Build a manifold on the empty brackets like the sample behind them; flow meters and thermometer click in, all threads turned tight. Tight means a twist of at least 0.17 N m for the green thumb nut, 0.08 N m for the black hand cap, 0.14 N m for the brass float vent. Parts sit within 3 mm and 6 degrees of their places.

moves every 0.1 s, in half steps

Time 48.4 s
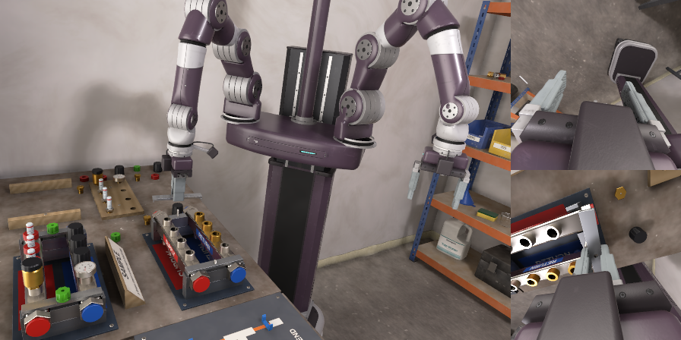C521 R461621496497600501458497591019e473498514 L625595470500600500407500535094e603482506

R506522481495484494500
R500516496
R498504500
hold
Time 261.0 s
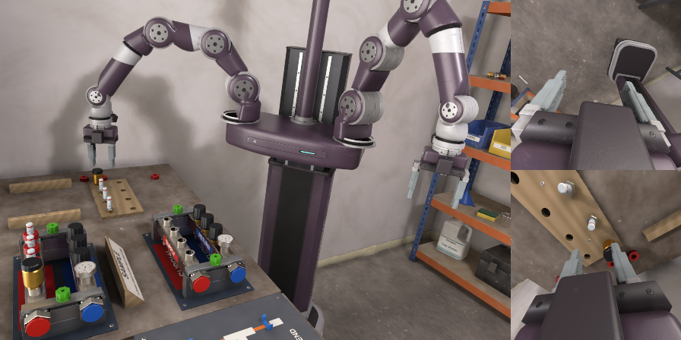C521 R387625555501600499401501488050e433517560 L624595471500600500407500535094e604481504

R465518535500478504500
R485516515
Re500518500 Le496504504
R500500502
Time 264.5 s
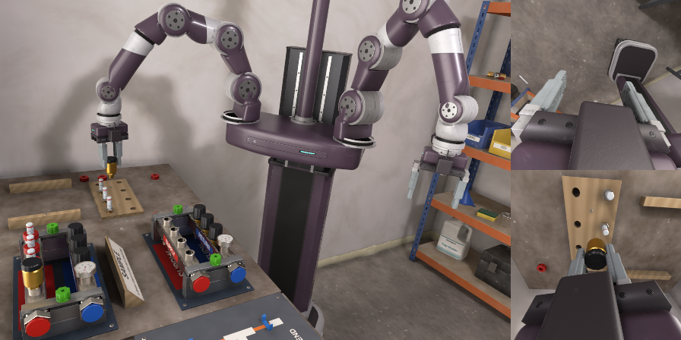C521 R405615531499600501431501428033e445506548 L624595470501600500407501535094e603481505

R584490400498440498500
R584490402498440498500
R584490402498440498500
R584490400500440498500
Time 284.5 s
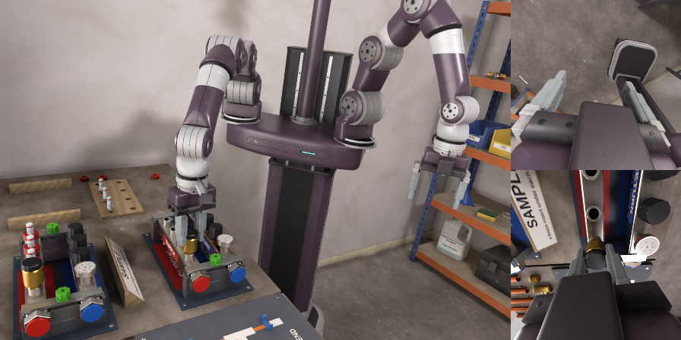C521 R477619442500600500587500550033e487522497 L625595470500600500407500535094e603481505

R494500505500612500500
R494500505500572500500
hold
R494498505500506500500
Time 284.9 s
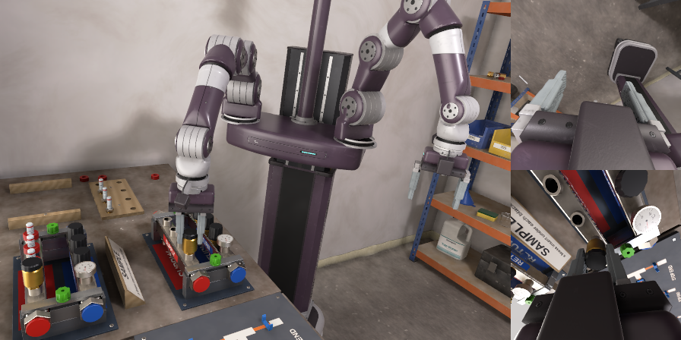C521 R477619441500600500599500510033e487522497 L625595470500600500407500535094e603481505

hold
hold
R494498505500502500510
hold
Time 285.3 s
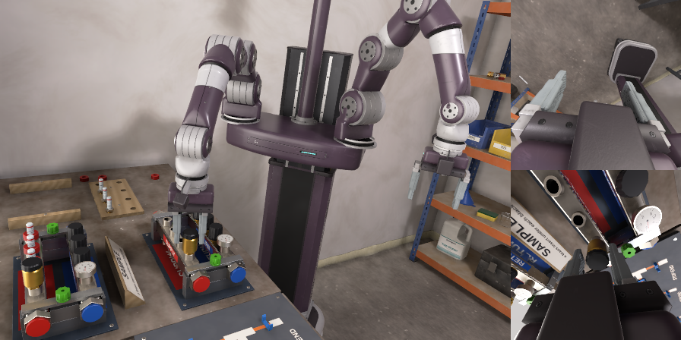C521 R476619442500600500600500509043e486522497 L625595470500600500407500536094e603481505

R498498504500492500500
R500500502500452500500
R500500502500410500500
R500498502500390500500
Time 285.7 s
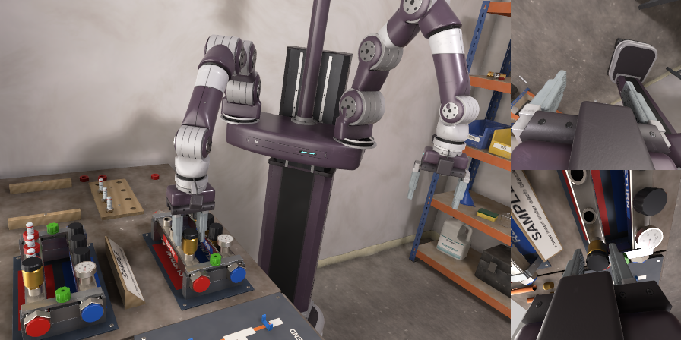C521 R476619442500600501585500553043e486522497 L625595470500600500407500536094e603481505

R500498502500386498500
R498498502500386498500
R498498502498386500500
R498498502498386500500
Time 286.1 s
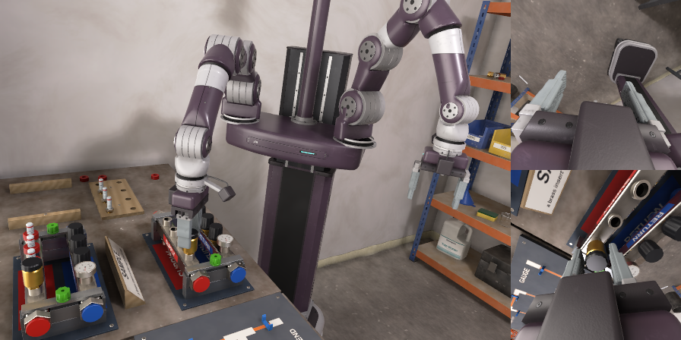C521 R477619442500600500514500599043e486522497 L625595470500600500407500535094e603481505

R498498504500388500500
R498498504500386500500
R500498502500386500500
R500498502500386500500
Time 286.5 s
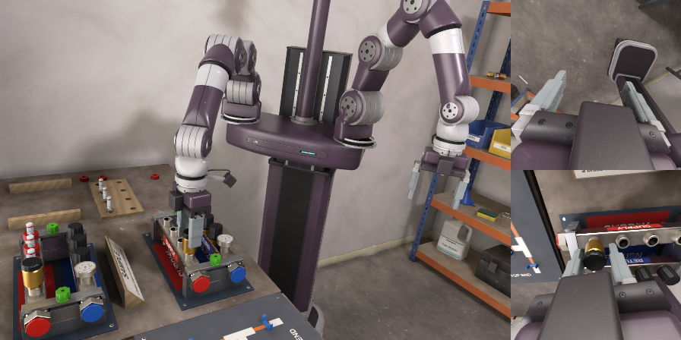C521 R477619442500600500434500575043e486521497 L625595470500600500407500535094e603481505

R498498502500388500500
R498500502500386500500
R498500502500392500500
R498498502500422500500
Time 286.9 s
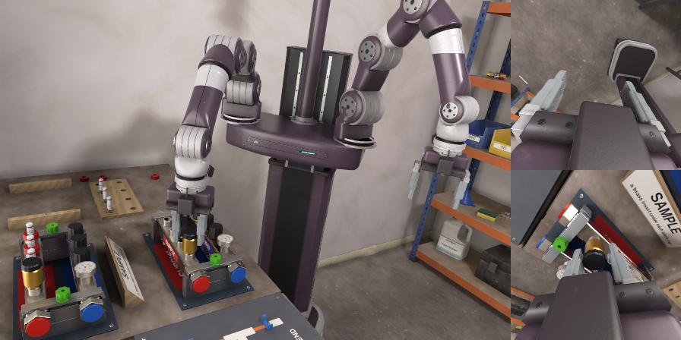C521 R476619442500600500400500504043e486522497 L625595470500600500407500535094e603481505

R500498502500456500486
R500498504500482500500
R494498503500496500500
hold
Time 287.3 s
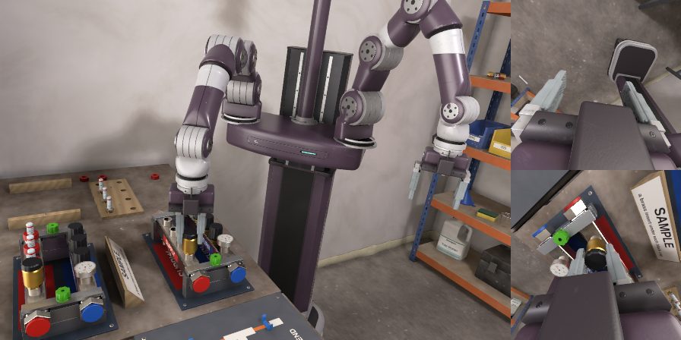C521 R477619442500600500400500490033e486522497 L625595470500600500406500535094e603481505

R494498503500508500495
R494498503500544500500
R494498503500584500500
R494498503500602500500
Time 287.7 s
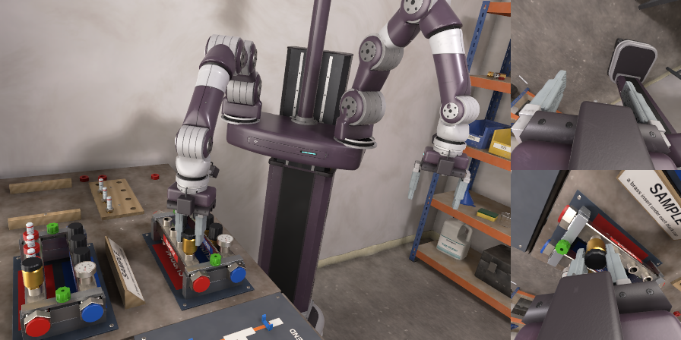C521 R477619442500600500405500531033e486522497 L625595470500600500406500535094e603481505

R494498503500604500500
R494498503500606500500
R494498503500604500500
R492498505500606500500
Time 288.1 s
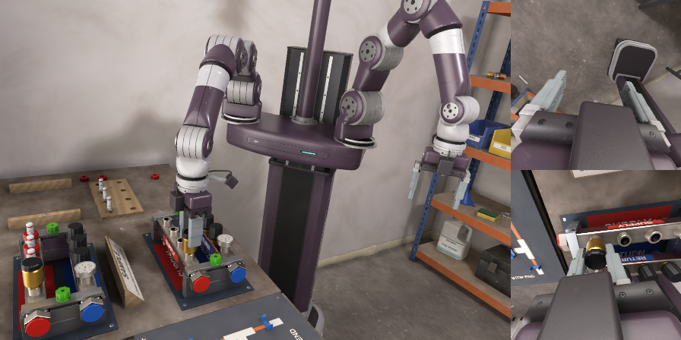C521 R477619442500600500454500589033e487522497 L625595470500600500407500535094e603481505

R492498505500606500500
R492498505500606500500
R492498505500600500500
R492498505502566500500
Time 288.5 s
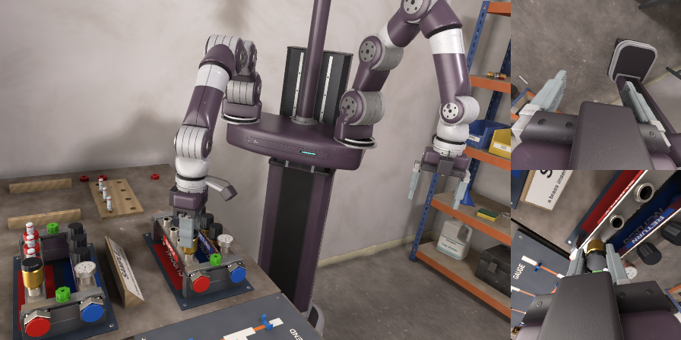C521 R477619442500600500524500597034e486521497 L625595470500600500407500536094e603481505

hold
hold
hold
R498498504500502500512
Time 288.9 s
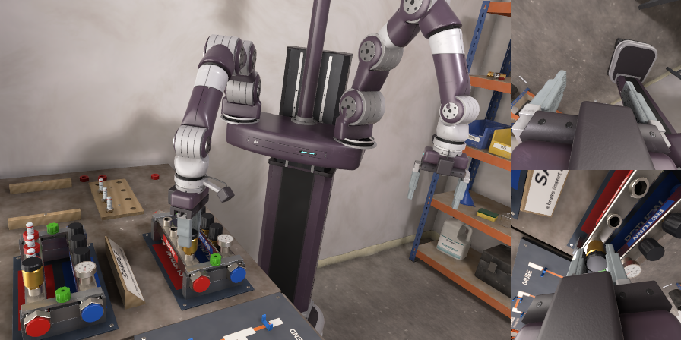C521 R476619442500600500528500596034e486522497 L625595470500600500407500536094e603481505

hold
hold
hold
R500496502
R500486502
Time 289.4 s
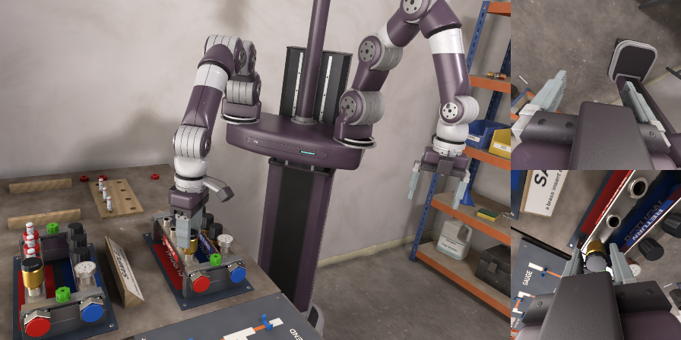C521 R476619442500600500529499596045e486521497 L625595470500600500407500535094e603481505

R498468502
R495440507500502500500
R485420515500504500497
R461436540500510500500
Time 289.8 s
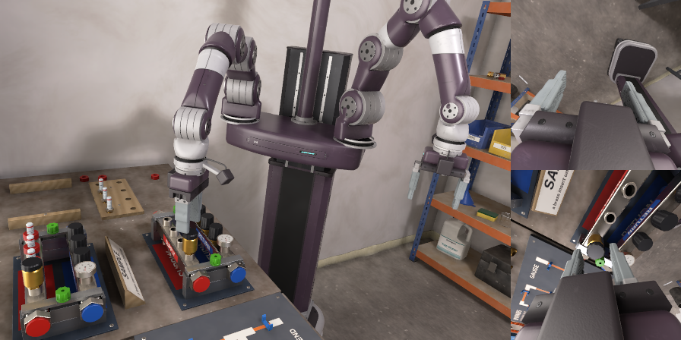C521 R475608443500600500531500595042e486514501 L625595470500600500407500535094e603481505

R436466566500518500500
R421498579502520500500
R417520584502520500500
R419530583500522500500
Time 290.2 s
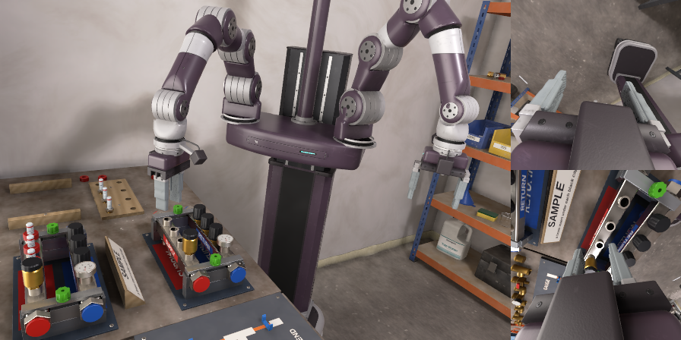C521 R460606459500600500543500590042e478506509 L625595470500600500407500535094e603481505

R419530583500522502496
R417530586502522502500
R417530586502522502494
R417532586500522502500
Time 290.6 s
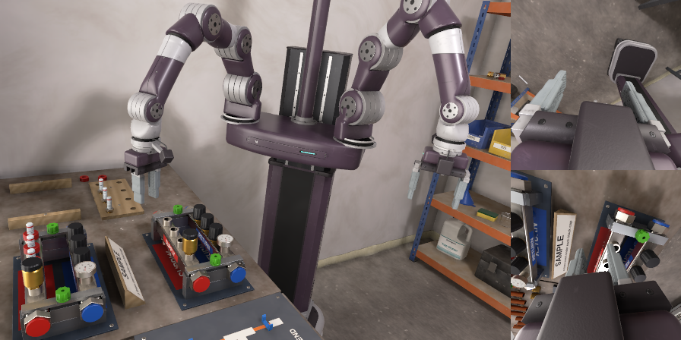C521 R442613477500600500558500582036e467505517 L625595470500600500407500535094e603481505

R419532583500522500500
R419532583502522500500
R419532585502520502497
R419530583500520502500
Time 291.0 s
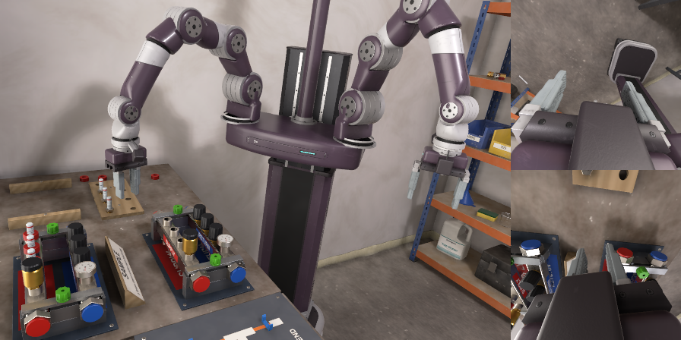C521 R425620495501600500570499571033e455508524 L625595470500600500407500535094e603481505

R419530583500522502500
R427530579502520502500
R436528568502516502500
R458524544500510502500
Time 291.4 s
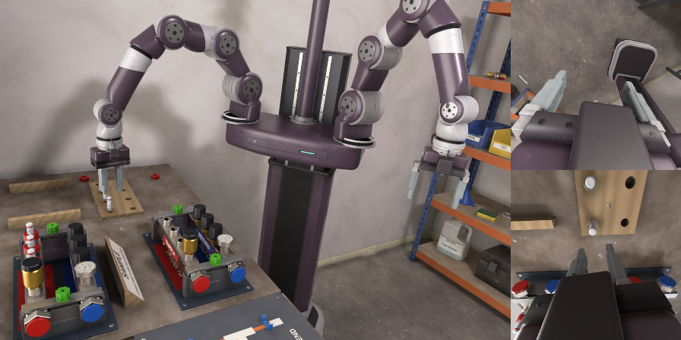C521 R409626511501600500580499560033e444514533 L624595470500600500407500535094e603481505

R480522522500506502500
R495514508
hold
hold
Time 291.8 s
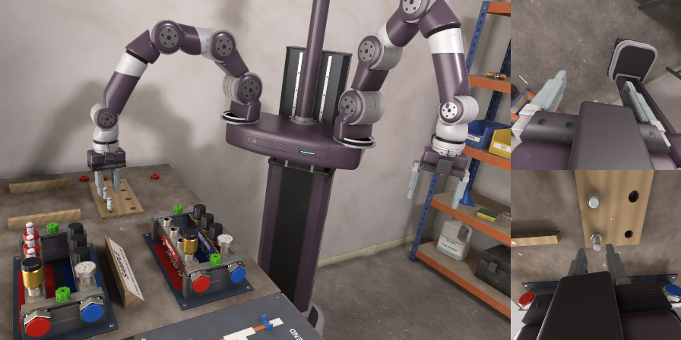C521 R407630514500600500581499558033e442517534 L624595470500600500407500535094e603481505

hold
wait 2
R502500500
hold
R502498502
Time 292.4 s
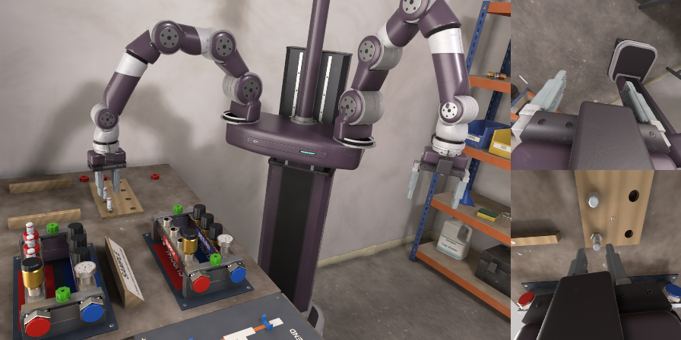C521 R407630513500600500581500558033e442517533 L624595470500600500407500535094e603481505

hold
hold
R500510504500506500500
R500524504500510500500
R501540506498514500500
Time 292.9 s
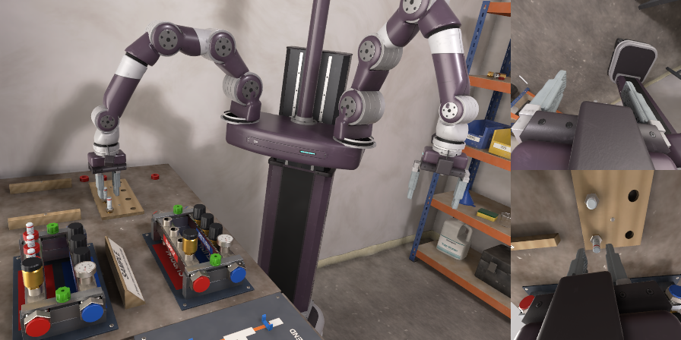C521 R407633514500600501584499555033e441519533 L625595470500600500407500535094e603481505

R501550506498514502500
R500544504500508502500
R502528502
R502512502
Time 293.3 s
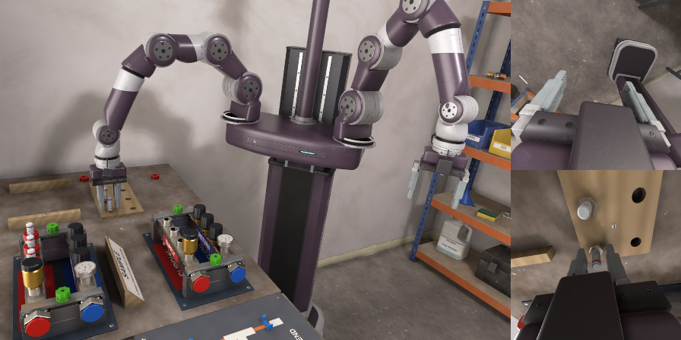C521 R407642514500600500587500549033e439526532 L624595470500600500407501535094e603481505

hold
hold
R500498502500500500476
hold
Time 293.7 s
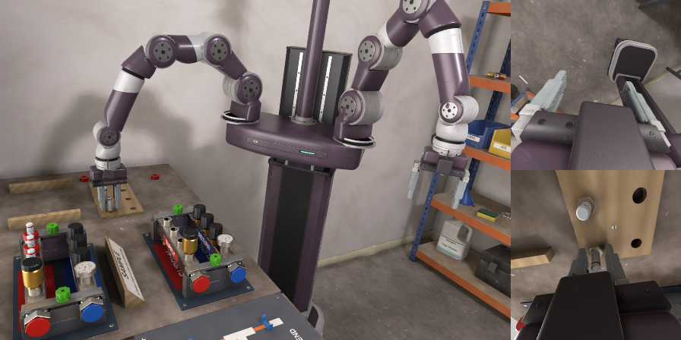C521 R407642514500600500587500549016e438526532 L625595470500600500407500535094e603481505

hold
hold
hold
R502498502498500500497
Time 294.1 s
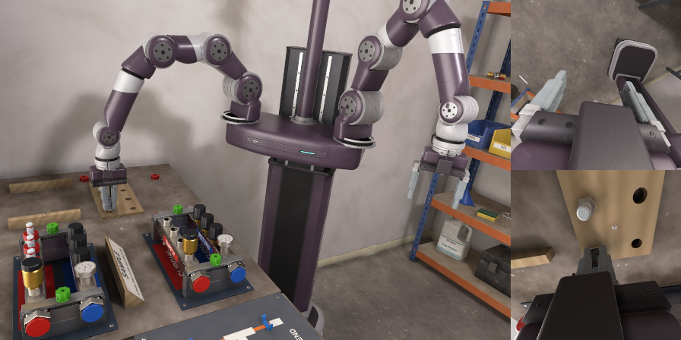C521 R407642514500600500587500549012e438526532 L624595470500600500407500535094e603481505

hold
hold
hold
R500484500
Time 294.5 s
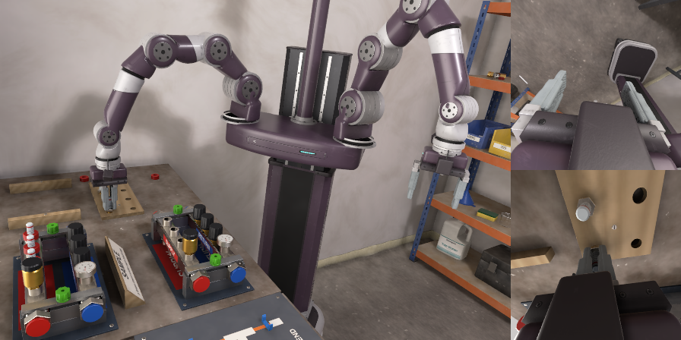C521 R407642514500600500587500549012e438526532 L624595470500600500407501535094e603481505

R502466500
R508440495
R519424484
R543430460
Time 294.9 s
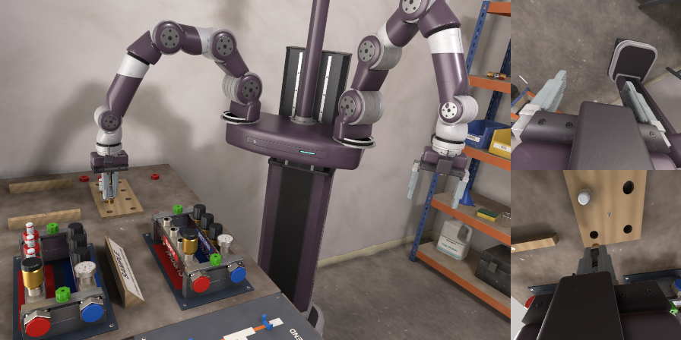C521 R410629511499600499587501549012e443517533 L624595470501600500406501535094e603481505

R569450438
R582468427
R585474420
R586478422
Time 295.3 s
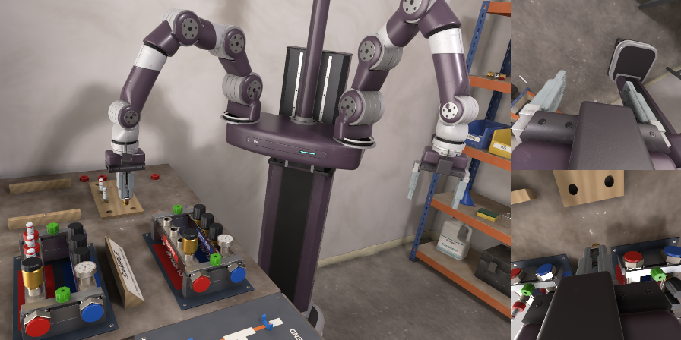C521 R427622495499600500587501549012e454509525 L625595470501600500407501535094e603481505

R588478422
R586478422
R588478422
R588480422
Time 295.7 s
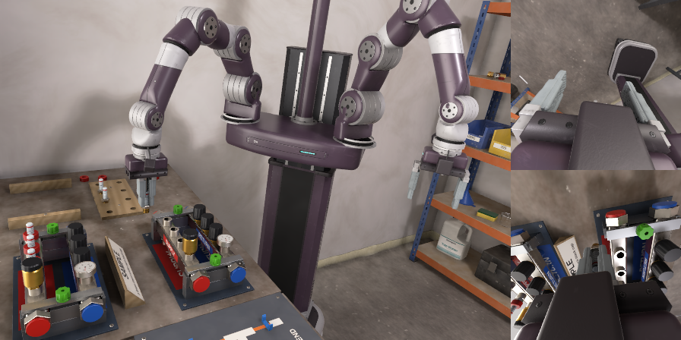C521 R445618478499600500587501549012e467507516 L625595470501600500407501535094e603481505

R585480420
R586480422
R584480424500500498500
R576492431
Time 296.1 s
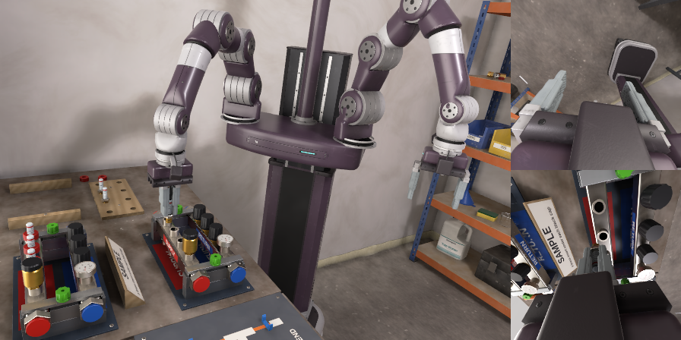C521 R463614460499600500587501549012e478508508 L625595470500600500407501535094e603481505

R565506442
R539518466
R515524489
R502516500
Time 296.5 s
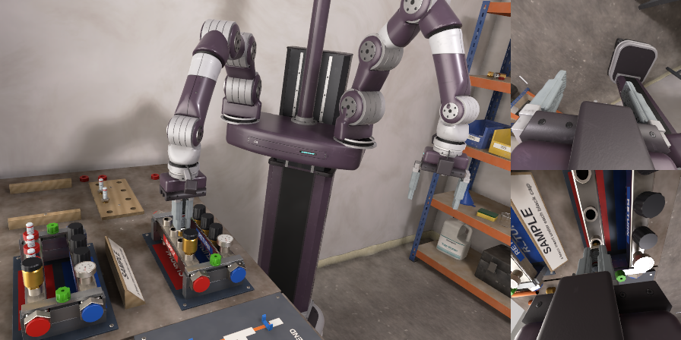C521 R470618454499600501587500549012e483513503 L625595470500600500407500536094e603481505

hold
hold
hold
R500508500
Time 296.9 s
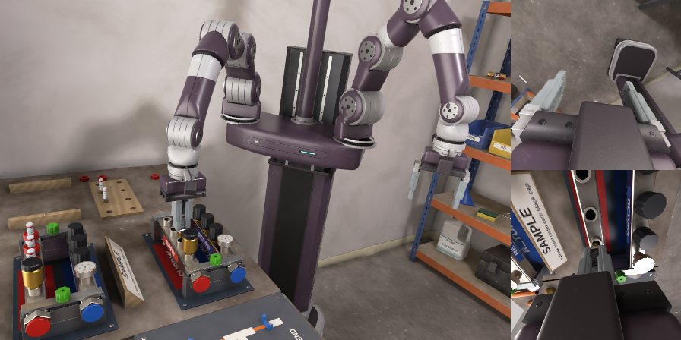C521 R470618454499600500587500549012e483514503 L625595470500600500407500535094e603481505

R502518500
R500526502
R498526502
R500526502
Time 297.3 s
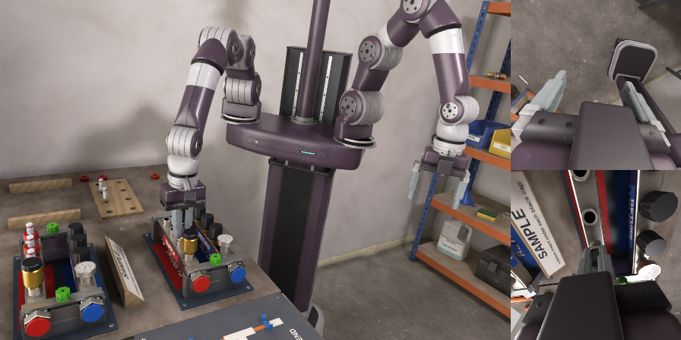C521 R470624454500600500587500549012e482517501 L625595470500600500407500535094e603481505

R500524502
R500524502
R498530502
R498532502
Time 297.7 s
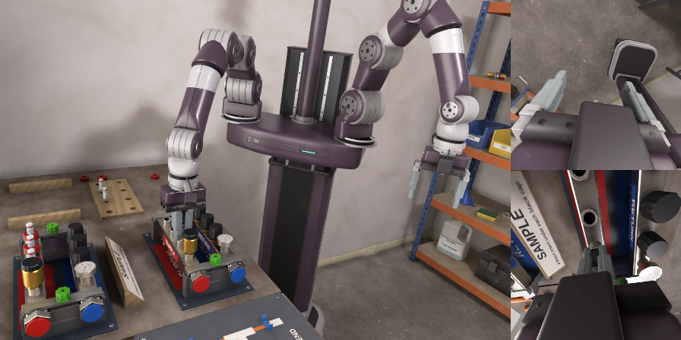C521 R470625454499600500587501549012e482519500 L625595471500600499407500535094e603481505

hold
hold
R498522502
R498512502
R500502502
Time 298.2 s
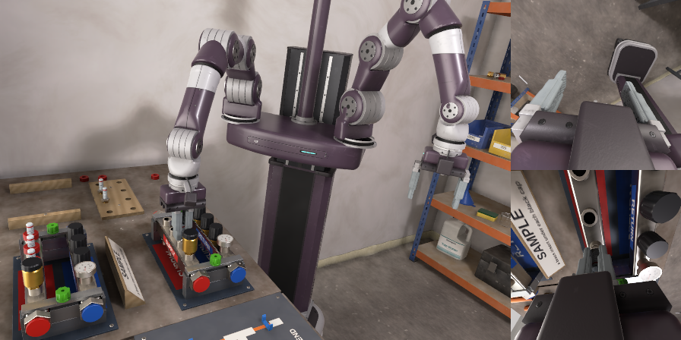C521 R470625454500600500587500549012e482519500 L625595471500600500407500535094e603481505

R500494502
R500492502
hold
hold
R500492502500500500512
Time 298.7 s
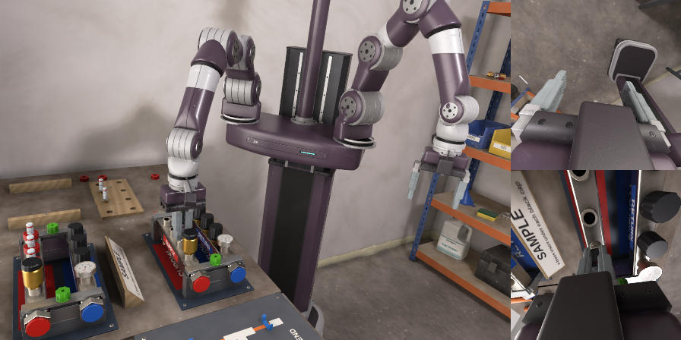C521 R470625454500600500587500549012e482518501 L625595470500600500407500536094e603481505

hold
hold
hold
R498492502
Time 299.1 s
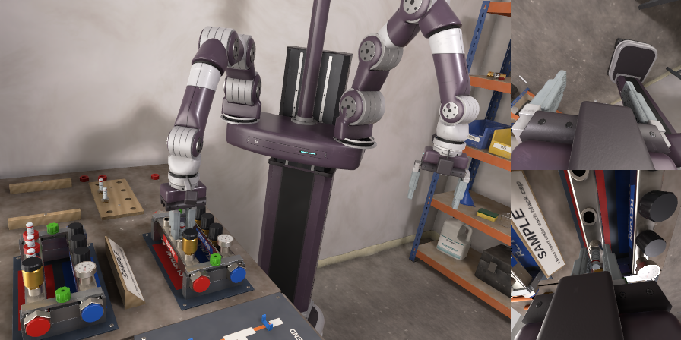C521 R471624454500600500587500549024e483518501 L625595470500600500406500535094e603481505

R498478502
R496452504
R495424507
R478424526500498500500
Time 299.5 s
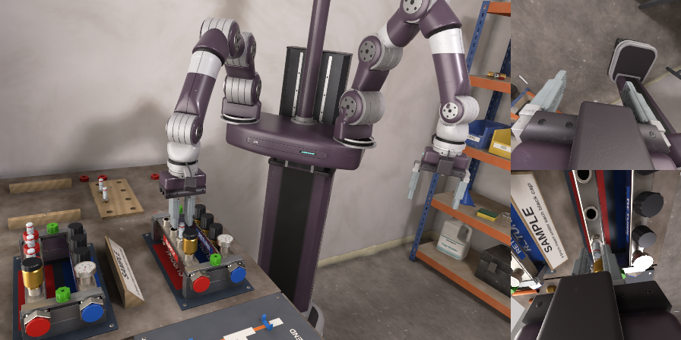C521 R470614454499600500587500549024e483511504 L625595470500600500407500535094e603481505

R449448555500494500500
R426482577500492500503
R417508586502490500500
R413522588502490500500
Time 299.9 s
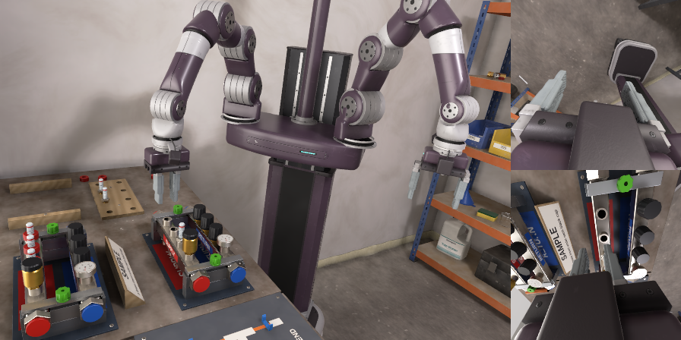C521 R456608469500600500584500554027e476503514 L625595470500600500407500535094e603481505

R413526588500492500500
R416526590500492502500
R416526590502490502500
R416528590502490502503
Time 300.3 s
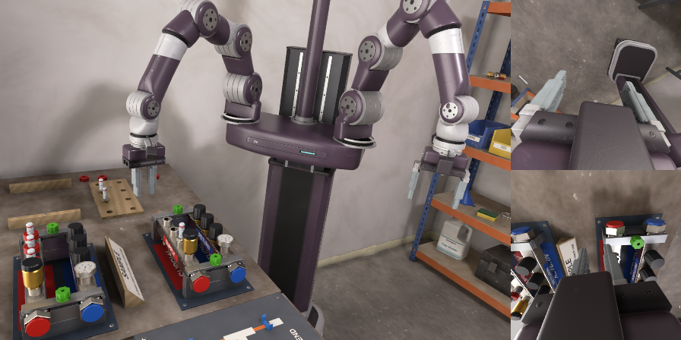C521 R438614487500600499580500560027e464503522 L625595470500600500407500535094e603481505

R416528590500490502500
R416528590500490502500
R416526590502490502500
R416526590502492502500
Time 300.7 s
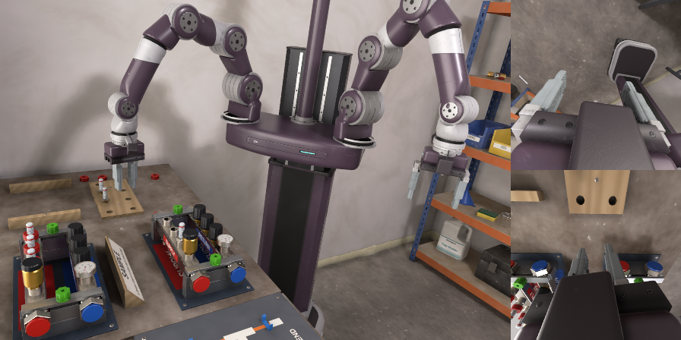C521 R420620506500600499576500566030e452506531 L625595470500600500407500535094e603481505

R414526590502492502500
R419526587500490502500
R425524581500490502500
R443522561502494502500
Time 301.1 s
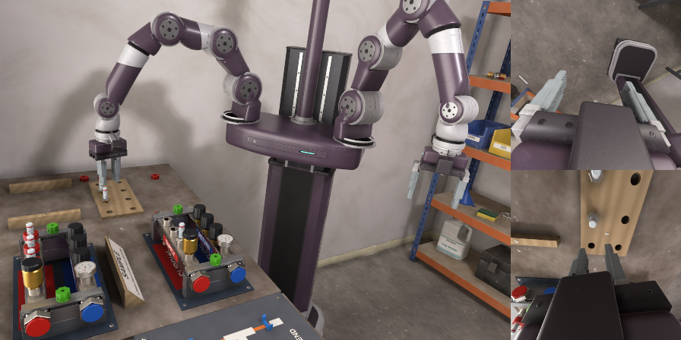C521 R403626524500600499571500570030e441513541 L624595470500600500407500535094e603481505

R467524537
R487520515
R496508504500498502500
R502500502
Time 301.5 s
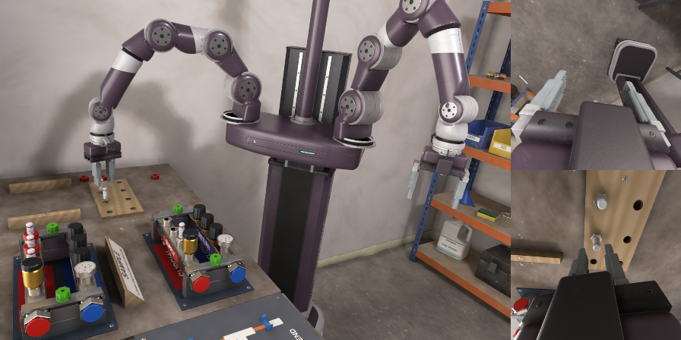C521 R398629529500600500570500572030e437517543 L624595470500600500407500535094e603481505

hold
hold
R500488502500504500500
R500480502500508500500
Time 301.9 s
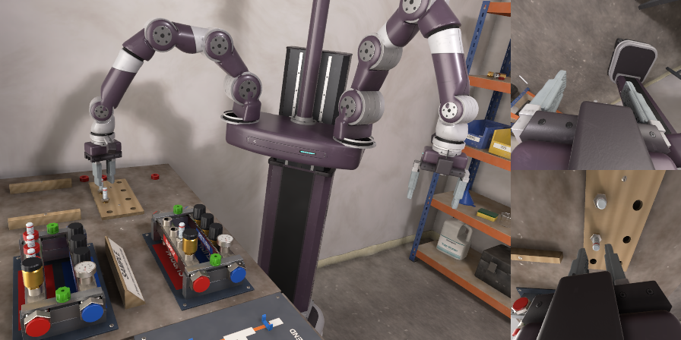C521 R398629529500600500571500571030e437516544 L624595470500600500407501535094e603481505

R500492502500526500500
R502510504500544500500
R502520504500538500500
R500524502500520500500
